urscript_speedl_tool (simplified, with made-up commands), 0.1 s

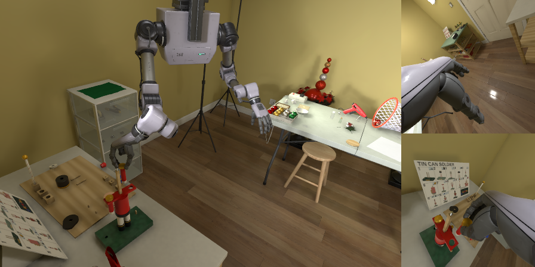R -249 578 702, -5 98 -20, -98 0 22, 19, tips 15 30 124, 22 63 125, 5 65 125, -12 42 56, -28 40 51. L 380 659 1208, 15 99 -4, -34 9 94, 96, tips 15 12 123, 26 -105 124, 5 -106 125, -16 -106 122, -40 -102 103. Base. Camera 898, 4 51 86, 100 -7 0

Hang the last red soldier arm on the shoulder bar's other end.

right: speedl(in_tool([0.009, -0.077, 0.001, -0.01, -0.02, -0.02]), a=5)
right: rq_move(244)
right: set_thumb([0.000, 0.000, 0.000])
right: set_index([0.000, 0.000, 0.000])
right: set_middle([0.000, 0.000, 0.000])
right: set_ring([0.000, 0.000, 0.000])
right: set_little([0.000, 0.000, 0.000])
left: speedl(in_tool([0.000, 0.000, 0.000, 0.00, 0.00, 0.00]), a=5)
left: rq_move(0)
left: set_thumb([0.000, 0.000, 0.000])
left: set_index([0.000, 0.000, 0.000])
left: set_middle([0.000, 0.000, 0.000])
left: set_ring([0.000, 0.000, 0.000])
left: set_little([0.000, 0.000, 0.000])
set_base([0.000, 0.000, 0.00])
